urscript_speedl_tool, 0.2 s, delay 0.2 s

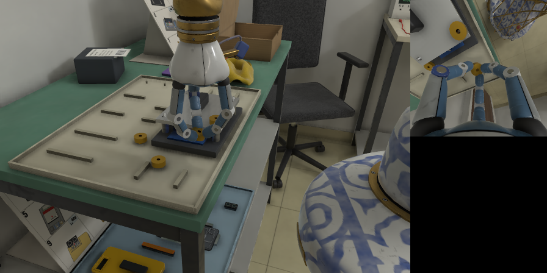R -10 265 474, 0 100 0, 20 0 -98, 17, tips 0 -20 145, 11 7 143, -13 10 145. Base. Camera 1208, 0 51 86, 100 1 0

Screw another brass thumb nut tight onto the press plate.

speedl(in_tool([0.029, -0.242, -0.058, 0.02, 0.02, -0.15]), a=5)
rq_move(251)
set_thumb([0.000, 0.000, 0.000])
set_index([0.000, 0.000, 0.000])
set_middle([0.000, 0.000, 0.000])
set_base([0.000, 0.000, 0.00])
